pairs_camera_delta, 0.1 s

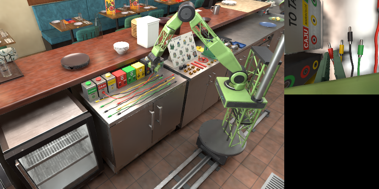R 126 -217 1916, 8 45 89, 81 49 -33, 12. Base. Camera 1913, -1 -79 -61

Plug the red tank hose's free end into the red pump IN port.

position x=+8 y=-25 z=-44 rotation rx=-0.6 ry=-2.5 rz=-3.0 grip=-12 | base forward=+0 left=+0 turn_left=+0.0
